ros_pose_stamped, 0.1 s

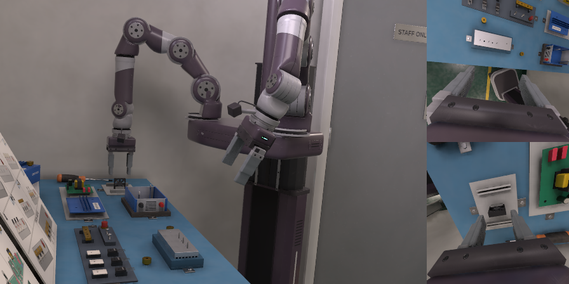R 283 -367 70, 0 0 -100, 91 -41 0, 53. L 420 299 216, 21 -38 -90, -47 -85 25, 94. Base. Camera 1264 1046 431, -71 -69 -14, -70 71 7
right_pose: {position: {x: 0.2829, y: -0.3674, z: 0.0702}, orientation: {x: -0.840, y: -0.542, z: 0.000, w: 0.001}}
right_gripper: {position: 0.0535}
left_pose: {position: {x: 0.4196, y: 0.2993, z: 0.2161}, orientation: {x: 0.950, y: -0.220, z: 0.150, w: 0.165}}
left_gripper: {position: 0.0940}
base: {forward: 0.0000, left: 0.0000, turn_left: 0.000}

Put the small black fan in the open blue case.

right_pose: {position: {x: 0.2830, y: -0.3672, z: 0.0659}, orientation: {x: -0.840, y: -0.542, z: 0.000, w: 0.001}}
left_pose: {position: {x: 0.4195, y: 0.2993, z: 0.2162}, orientation: {x: 0.950, y: -0.220, z: 0.150, w: 0.165}}
base: {forward: 0.0000, left: -0.0002, turn_left: 0.001}
